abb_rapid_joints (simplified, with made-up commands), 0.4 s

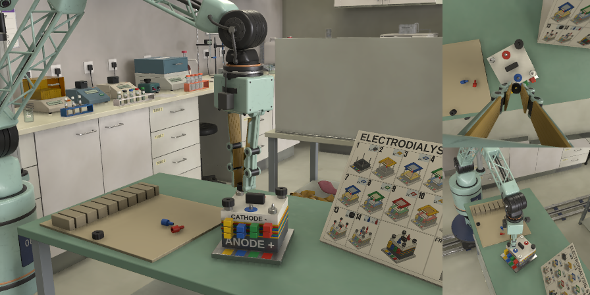R joints 20 40 75 0 66 -67, 869 -303 1040, -2 1 -100, 73 -68 -2, 26. Torso joints 36. Base. Camera 1005 -1465 1397, -15 96 -23, 99 15 -3
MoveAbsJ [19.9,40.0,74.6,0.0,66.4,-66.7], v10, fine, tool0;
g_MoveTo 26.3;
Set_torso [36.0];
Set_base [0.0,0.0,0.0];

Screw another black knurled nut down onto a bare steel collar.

MoveAbsJ [18.9,45.1,65.2,0.0,69.7,-80.3], v150, fine, tool0;
g_MoveTo 22.9;
Set_base [0.1,0.1,0.0];
